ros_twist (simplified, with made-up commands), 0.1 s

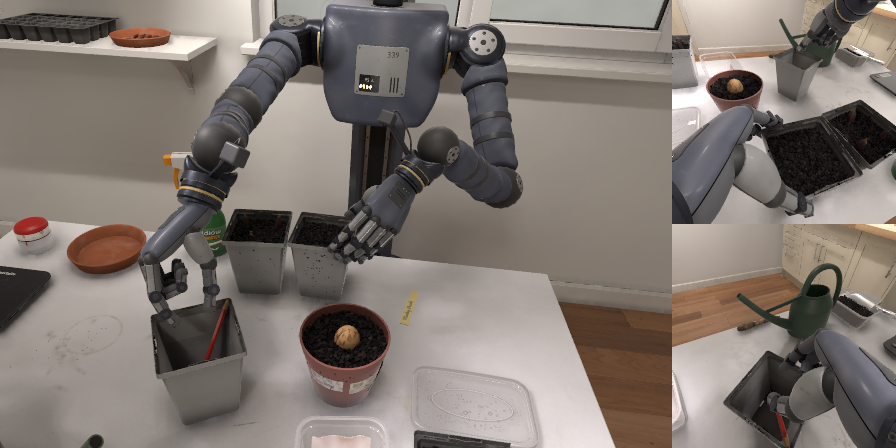R 844 -192 167, 39 36 -84, 68 -73 0, 17, tips 15 24 124, 15 70 126, 6 43 72, -10 40 65, -22 40 59. L 573 -27 133, -6 -67 -74, -100 9 0, 96, tips 17 12 123, 21 -107 124, 4 -108 125, -13 -102 121, -28 -101 104. Camera 1265 40 584, -84 -10 -53, -14 99 3

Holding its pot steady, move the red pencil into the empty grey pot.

right_twist: {linear: {x: -0.001, y: -0.001, z: 0.016}, angular: {x: 0.00, y: 0.00, z: 0.00}}
right_gripper: {position: 0.019}
right_thumb: {thumb_x: -0.001, thumb_y: -0.041, thumb_z: 0.000}
right_index: {index_x: -0.005, index_y: 0.040, index_z: 0.000}
right_middle: {middle_x: 0.000, middle_y: 0.000, middle_z: 0.000}
right_ring: {ring_x: 0.000, ring_y: 0.000, ring_z: 0.000}
right_little: {little_x: 0.000, little_y: 0.000, little_z: 0.000}
left_twist: {linear: {x: 0.000, y: 0.000, z: 0.000}, angular: {x: 0.00, y: 0.00, z: 0.00}}
left_gripper: {position: 0.089}
left_thumb: {thumb_x: 0.004, thumb_y: 0.025, thumb_z: -0.005}
left_index: {index_x: 0.000, index_y: 0.000, index_z: 0.000}
left_middle: {middle_x: -0.002, middle_y: -0.010, middle_z: -0.004}
left_ring: {ring_x: 0.000, ring_y: 0.000, ring_z: 0.000}
left_little: {little_x: 0.000, little_y: 0.000, little_z: 0.000}
